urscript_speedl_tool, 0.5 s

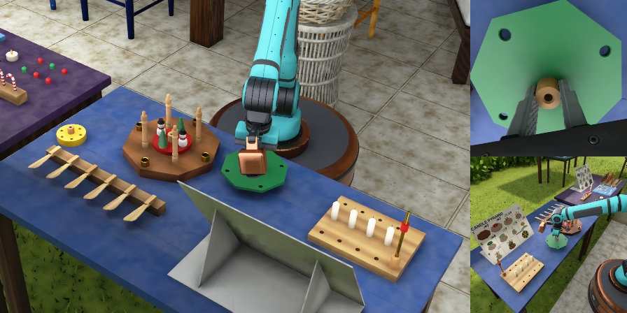R 107 1175 1454, 0 100 0, 98 0 -21, 26. Camera 1230, 3 62 78, 100 -5 0

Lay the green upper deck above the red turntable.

speedl(in_tool([0.023, -0.172, -0.224, 0.00, 0.00, 0.00]), a=5)
rq_move(255)
